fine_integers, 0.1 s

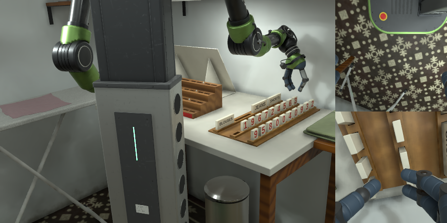R 519 -467 971, 2 -6 -100, 61 79 -4, 26, tips 0 -22 146, 12 21 147, -12 21 147. L 92 220 773, 2 0 -100, -100 9 -2, 126, tips 0 75 145, 12 -74 147, -12 -74 147. Base. Camera -1035 -438 1398, 88 33 -33, 33 -94 -7
51924,-46662,97065,9998,29370,-793,2570,0,-2193,14591,1151,2066,14673,-1151,2109,14707,9232,22006,77314,-21046,23114,-296,12610,0,7518,14543,1152,-7407,14654,-1151,-7407,14654,0,0,0

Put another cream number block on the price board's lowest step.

51950,-47039,98289,9878,29435,-708,2580,0,-2206,14596,1151,2074,14668,-1151,2117,14702,9185,22051,77307,-21042,23109,-314,12610,0,7519,14542,1151,-7410,14652,-1152,-7410,14652,-4,8,0
